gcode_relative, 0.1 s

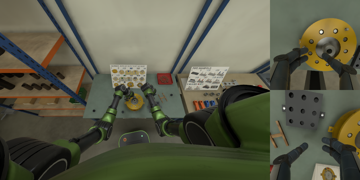R 488 -256 928, 0 0 -100, -7 100 0, 34, tips 0 -26 145, 12 25 146, -12 25 146. L 495 -36 937, 0 -1 -100, -16 -99 1, 34, tips 0 26 145, 12 -25 146, -12 -24 146. Base. Head -11 60. Camera 99 -14 1828, 49 -9 -87, -19 -98 0

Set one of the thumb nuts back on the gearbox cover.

T1 G91 G1 X-6.0 Y22.8 Z-0.2 A0.4 B0.0 C4.2 S35.0
T2 G91 G1 X4.3 Y26.2 Z-1.5 A0.4 B-0.1 C3.1 S34.2
